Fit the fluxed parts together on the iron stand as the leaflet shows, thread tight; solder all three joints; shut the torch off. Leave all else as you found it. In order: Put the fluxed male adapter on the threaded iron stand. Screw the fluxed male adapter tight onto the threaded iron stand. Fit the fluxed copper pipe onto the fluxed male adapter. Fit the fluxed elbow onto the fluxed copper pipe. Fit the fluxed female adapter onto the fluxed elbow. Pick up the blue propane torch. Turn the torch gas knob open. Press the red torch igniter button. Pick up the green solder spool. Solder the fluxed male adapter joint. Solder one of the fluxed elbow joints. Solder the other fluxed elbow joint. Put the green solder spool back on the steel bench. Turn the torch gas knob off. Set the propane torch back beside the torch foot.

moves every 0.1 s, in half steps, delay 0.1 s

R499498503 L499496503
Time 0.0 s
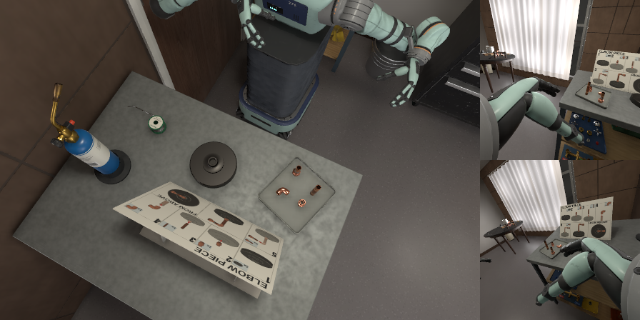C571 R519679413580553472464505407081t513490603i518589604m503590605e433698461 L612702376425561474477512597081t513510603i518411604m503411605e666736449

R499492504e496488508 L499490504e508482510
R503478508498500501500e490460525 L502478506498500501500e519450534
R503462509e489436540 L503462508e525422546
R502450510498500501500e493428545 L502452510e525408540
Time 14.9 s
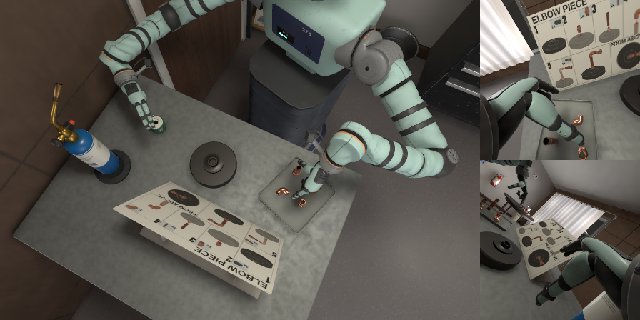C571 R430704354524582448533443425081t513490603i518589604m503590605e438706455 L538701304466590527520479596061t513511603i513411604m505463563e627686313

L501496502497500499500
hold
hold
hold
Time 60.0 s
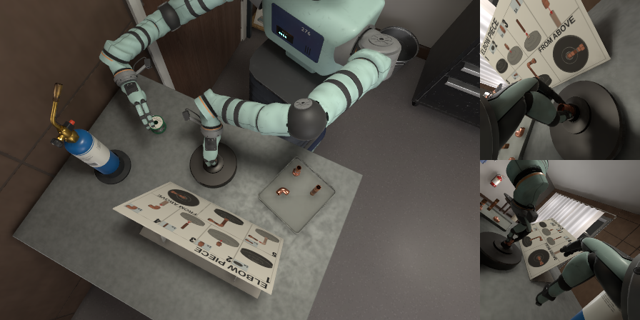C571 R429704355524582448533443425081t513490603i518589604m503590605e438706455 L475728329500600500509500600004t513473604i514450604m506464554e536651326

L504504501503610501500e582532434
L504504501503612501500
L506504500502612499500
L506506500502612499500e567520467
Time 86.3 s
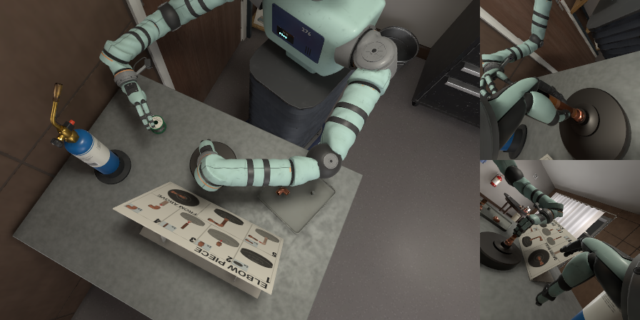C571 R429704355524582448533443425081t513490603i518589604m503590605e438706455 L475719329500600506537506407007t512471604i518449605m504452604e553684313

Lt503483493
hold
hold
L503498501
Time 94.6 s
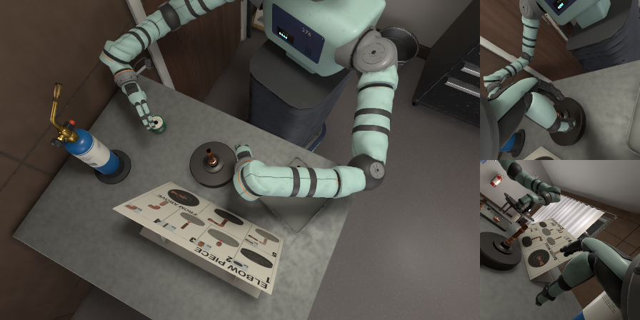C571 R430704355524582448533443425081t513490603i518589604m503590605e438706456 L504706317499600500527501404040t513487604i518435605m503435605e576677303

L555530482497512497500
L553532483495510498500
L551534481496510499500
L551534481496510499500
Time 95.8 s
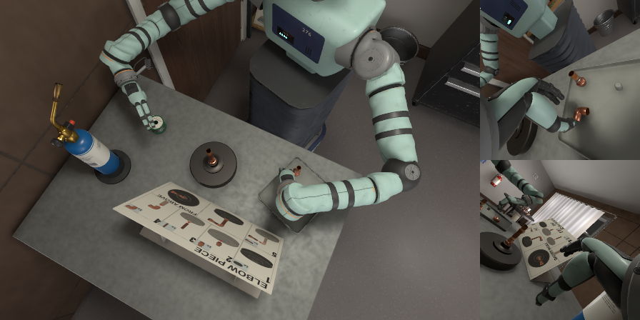C571 R430704354524582448533443425081t513490603i518589604m503590605e438706455 L533725306500600491506491401040t513487604i518435605m503435605e601683304

hold
hold
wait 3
L499496503
hold
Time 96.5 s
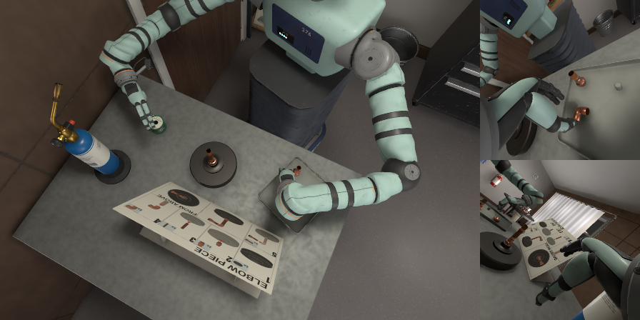C571 R430704355524582448533443425081t513490603i518589604m503590605e438706455 L533725306500600491506491401040t513487604i518435605m503435605e601683304

L499498503
hold
hold
L505520502507504502500t500499500
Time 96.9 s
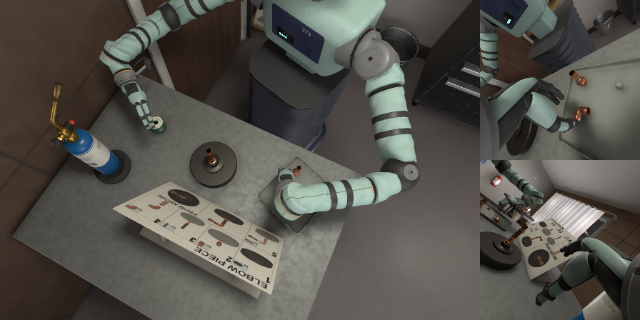C571 R430704355524582448533443425081t513490603i518589604m503590605e438706455 L532725306500600491506491401040t513487604i518435605m503435605e601683304

L505542502513506502500i500501500m500501500
L505542502511506500500
L505532502506504500500
L503526501
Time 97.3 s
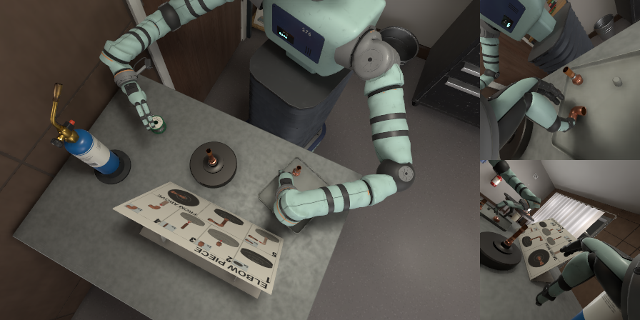C571 R430704354524582448533443425081t513490603i518589604m503590605e438706455 L533733306500600498502499400039t513486604i518435605m503435605e600688305

L501522502500502500500
L501522504
L501520502500500500500
L501510502
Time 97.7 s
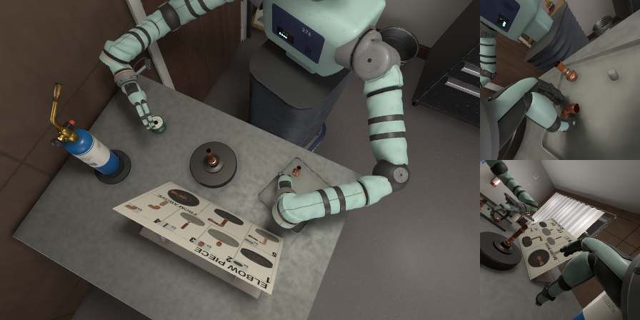C571 R430704355524582448533443425081t513490603i518589604m503590605e438706455 L533739306500600500501500400038t513486604i518435605m503436605e599692306

hold
L503498501
hold
hold
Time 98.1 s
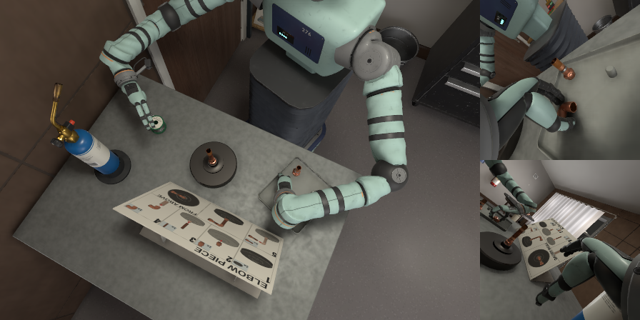C571 R430704355524582448533443425081t513490603i518589604m503590605e438706455 L533740306500600500501500400038t513486604i518435605m503436605e599693306

hold
Lt500496500i500505500m500505500
hold
Lt500496500i500505500m500505500
Lt500496500i500505500m500505500
Li500505500m500505500
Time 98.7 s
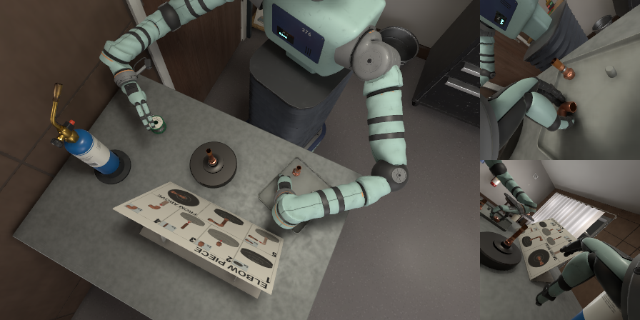C571 R430704355524582448533443425081t513490603i518589604m503590605e438706455 L533740306500600500501500400030t513483604i518440605m503441605e599693306

Lt500497500i500505500m500505500
Lt500497500i500505500m500505500
Lt500497500i500505500m500505500
Lt500497500i500505500m500505500
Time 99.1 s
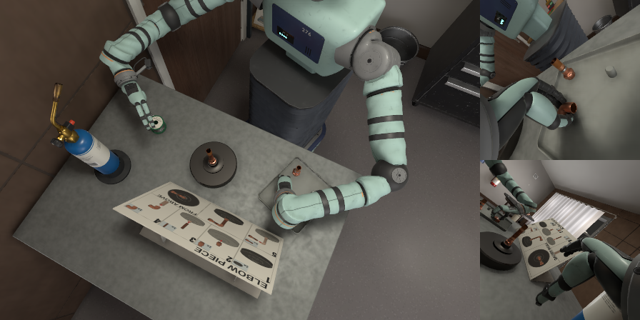C571 R430704355524582448533443425081t513490603i518589604m503590605e438706455 L533740306500600500501500400020t513479604i518446605m503447605e599693306

Lt500496500i500505500m500505500
Lt499500500i500501500m500501500
Lt500493499i499504498m500501499
Lt501486497i499508497m501503498
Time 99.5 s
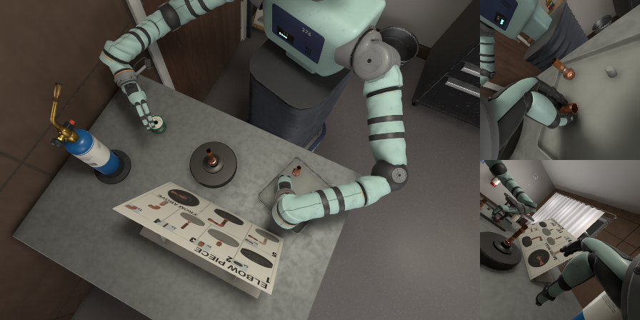C571 R430704355524582448533443425081t513490603i518589604m503590605e438706455 L533740306500600500501500400016t513479605i518449606m503451606e599693306

Lt502482494i499511495m501505497
hold
Lt502483495i499513496m500507498
Lm500507498
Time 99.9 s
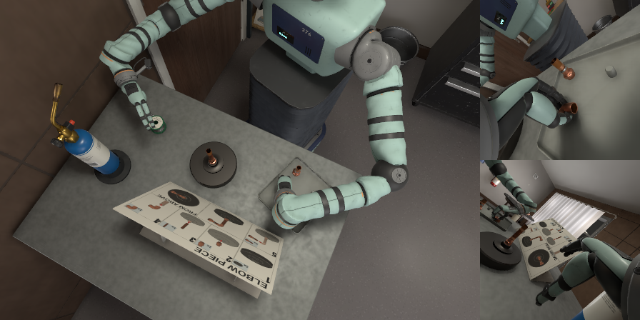C571 R430704354524582448533443425081t513490603i518589604m503590605e438706455 L533740306500600500501500400013t513476604i518450605m504451605e599693306

hold
hold
R501492502 L501492502
R503478503e503482497 L501478502e496478501
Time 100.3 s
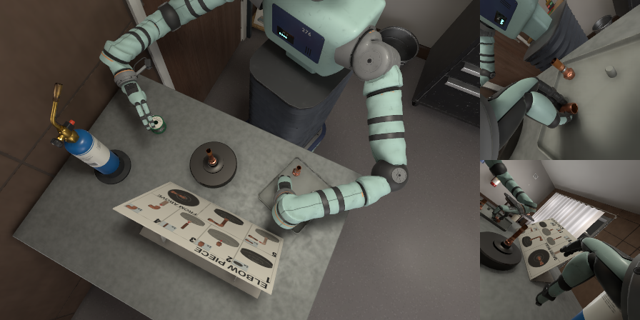C571 R430704355524582448533443425081t513490603i518589604m503590605e438706455 L533740306500600500501500400013t513477604i517451606m503452605e599693306

R503462503e507464495 L501464502e495458504
R503450503498500501500e509452495 L501450504e496448506
R503444503e506448493 L503444503498500501500e496446506
R501450504e508452493 L503452501e494452507
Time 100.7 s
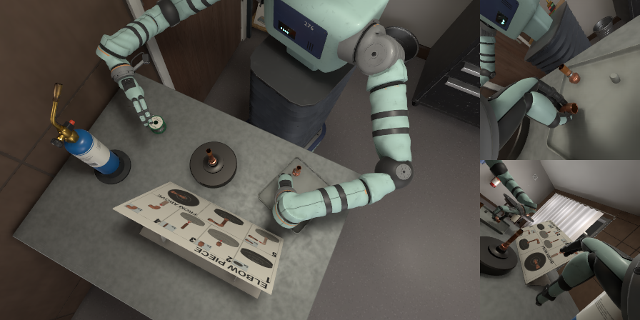C571 R430697355524582448533443425081t513490603i518589604m503590605e439699455 L533733306500600500501500400013t513477604i517451606m503452605e599684306

R501458502e510456492 L501458502e492456507
R500462500e510456492 L500460500e492458507
R500460500e508454493 L500458500e492458507
R501460502e508456493 L501460502e492460507
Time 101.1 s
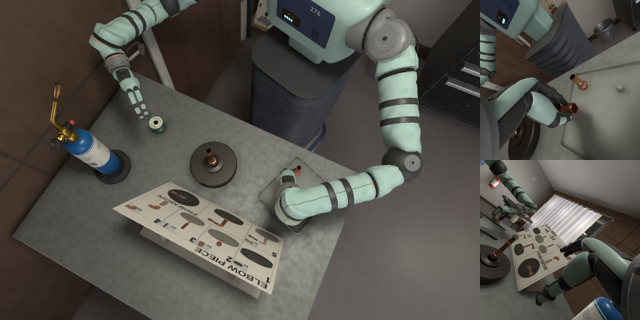C571 R430687355524582448533442425081t513490603i518589604m503590605e440689455 L533723306499600499501499400013t513477604i517451606m503452605e598674308

R501462502e510458492 L501462504e492460507
R501466502e512460491 L501466502e492462507
R501476502e512468491 L501476502500500500500e490470508
R500490500502500499500
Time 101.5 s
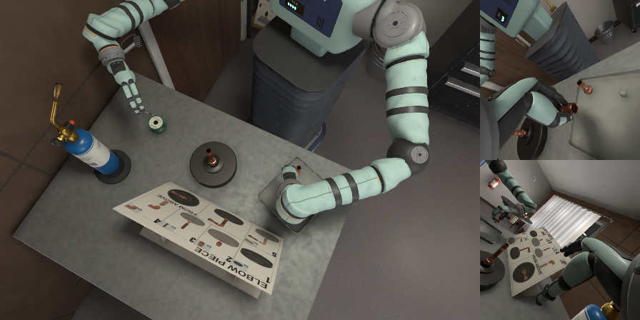C571 R430678355524582448533442425081t513490603i518589604m503590605e442679454 L533715306499600499501499400013t513477604i517451606m503452605e597664310

hold
hold
L502494499500500500500
R503494503 L503494501
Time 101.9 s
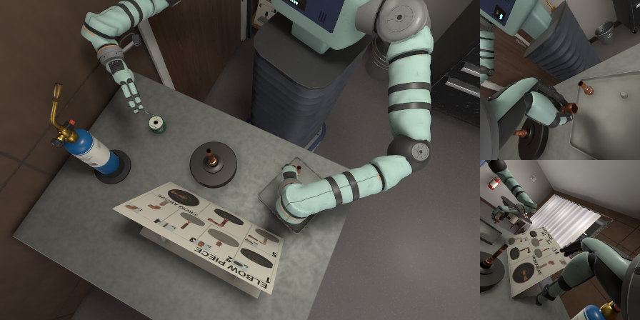C571 R429678354525582448532443425081t513490603i518589604m503590605e443677453 L533715306500600500501500400013t513477604i517451606m503452605e597663310

L499492504501498502500
L487484511502492512500
L475476518504486524500
L462468525504482535500
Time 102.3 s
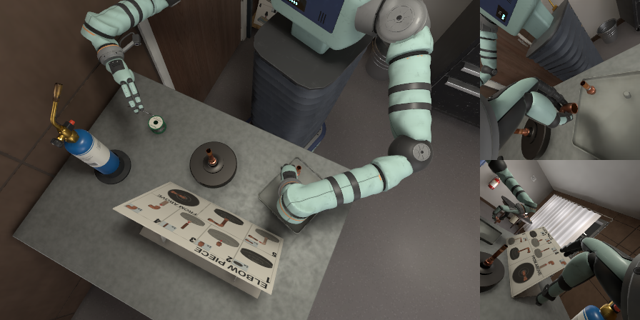C571 R430678354524582448533443425081t513490603i518589604m503590605e443678453 L531713307496600501504501400013t513477604i517451606m503452605e598663310

L453462530504476541500
L450458533508474544500
L448458534508474546500
L448462532506474547500
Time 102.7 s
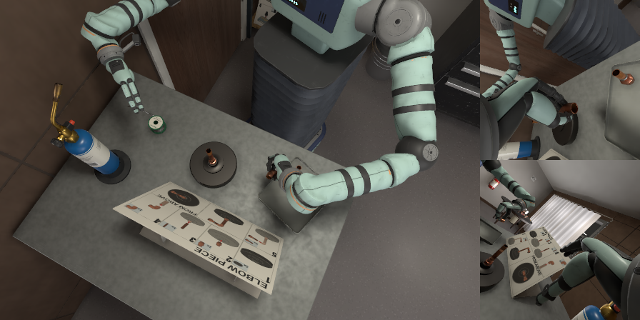C571 R430678354524582448533443425081t513490603i518589604m503590605e443677453 L520706313467595502520509402013t513477604i517451606m503452605e605668313

L450466533506474547500
L454476532506472547500
L455484529507472549500
L459492528507474549500t500482494m500505497
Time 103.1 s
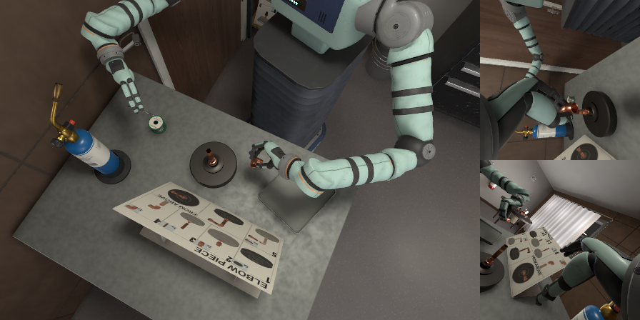C571 R429678354524582448533443425081t513490603i518589604m503590605e443677453 L508699320438578496534523409013t513477604i517451606m503452605e610680319

L463496526506474547500
L463498526506474547500
L462500529506472547500
L462502529506472545500
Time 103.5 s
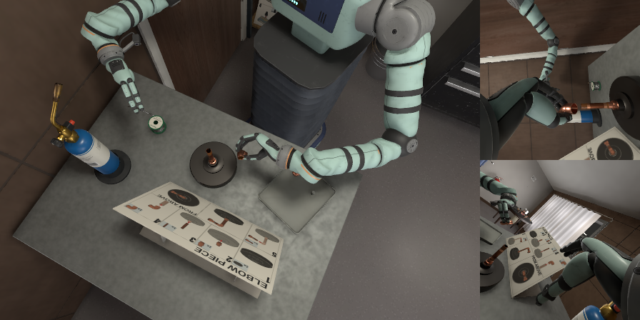C571 R430678354524582448533443425081t513490603i518589604m503590605e443677453 L499697325416552486540541418013t512476604i517451606m503451605e610698333

L461500527506472545500
L461500527506472545500
L463502526505474543500t503483495i500512495m501506498e437546619
L464504518504478535500e442526592
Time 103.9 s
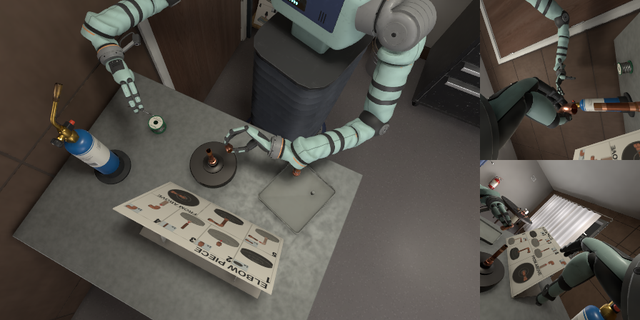C571 R430678354524582448533443425081t513490603i518589604m503590605e443677453 L489697330408523469539559429013t512476604i517450606m503451605e601714358

L467506508503484526500e443512566
L470508498502490518500
L473510491502492512500
L474512488502494510500e462494507
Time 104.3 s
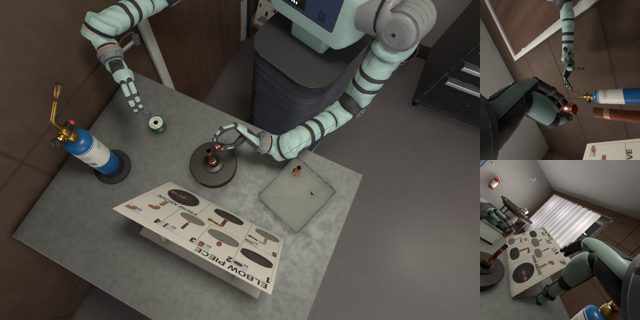C571 R429678355524582448532443425081t513490603i518589604m503590605e443677453 L482698332409505458534568435013t512476604i519451605m503451605e589718374

L477510489501496508500e473494495
L489504493e485496495
L499500498500498500500e497500497
hold
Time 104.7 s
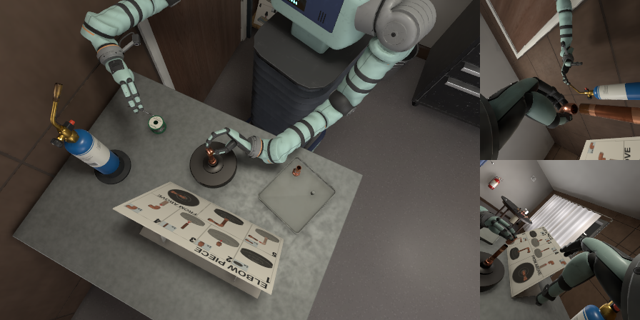C571 R429678355524582448532443425081t513490603i518589604m503590605e443677453 L476701329411500455531571437013t512476604i519451605m503451605e583717374

hold
hold
hold
Lt504483494m500506497
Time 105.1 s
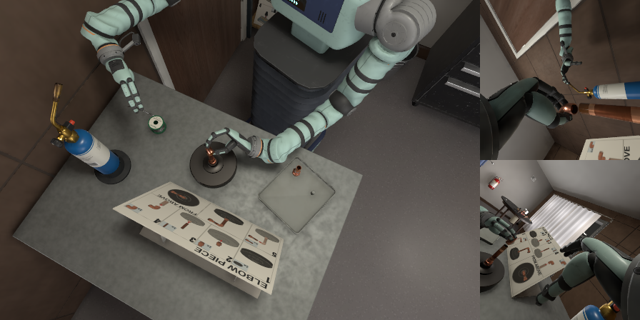C571 R429678355524582448532443425081t513490603i518589604m503590605e443677453 L476701329411500455532571437013t512476604i519451605m503451605e583717374

L503496501
L504496501
L504496499
hold
